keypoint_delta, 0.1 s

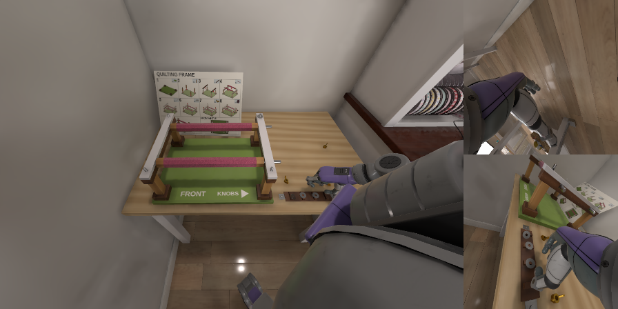R 326 530 276, -5 100 3, -88 -6 47, 20, tips 17 23 107, 17 72 108, 6 44 74, -10 40 66. L -11 842 -447, 92 40 -7, 33 -64 69, 96, tips 15 12 123, 21 -106 124, 4 -106 125, -13 -107 122. Base. Head -40 50. Camera 1325, 0 76 65, 100 0 0

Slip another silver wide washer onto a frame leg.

R501501499500499500500499500t500500500i500500500m500500500r500500500 L500500500500500499500500499 B500500500
